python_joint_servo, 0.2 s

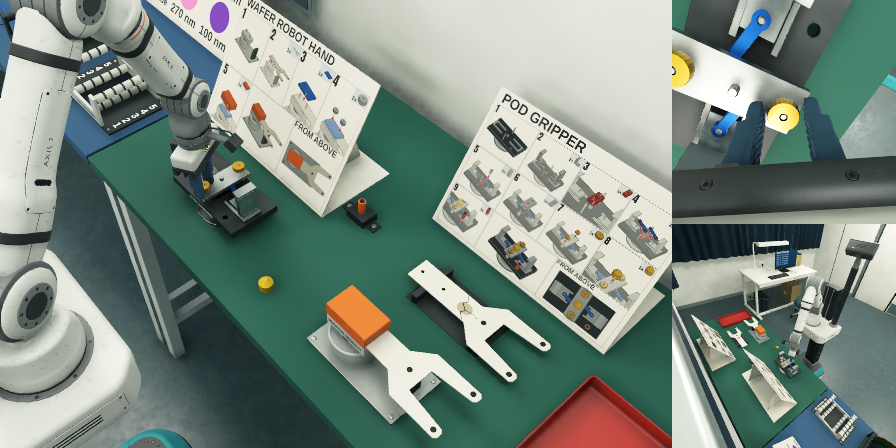R joints -25 36 118 -1 27 -95, 481 191 91, 0 -1 -100, -86 -51 0, 31. Torso joints 605. Base. Camera 24 -737 1142, 42 49 -76, 75 -66 0
arm.servo_j([-0.429, 0.620, 2.057, -0.011, 0.468, -1.664])
arm.gripper.move(0.031)
torso.move(0.605)
base.move(0.000, 0.000, 0.000)

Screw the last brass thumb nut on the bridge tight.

arm.servo_j([-0.430, 0.621, 2.058, -0.014, 0.464, -2.149])
